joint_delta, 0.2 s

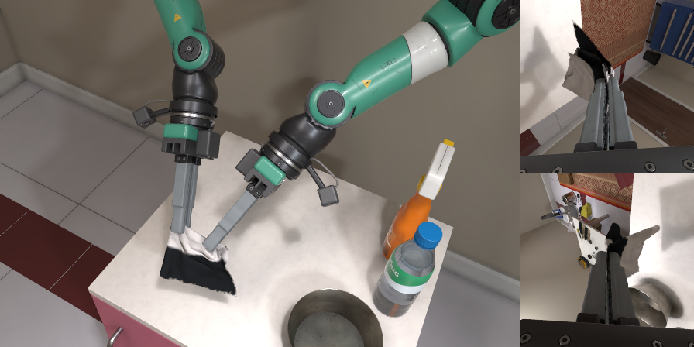R joints -53 -17 81 -56 -29 8, 259 -22 893, 73 28 -63, -68 18 -71, 3. L joints -44 -19 82 -49 -20 -7, 261 32 892, 71 -33 -63, 69 11 72, 3. Torso joints 483. Base. Camera 586 215 1451, -62 -24 -74, -43 90 7

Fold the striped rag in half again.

R492539392198486765501 L492537394033496937497 B500500500
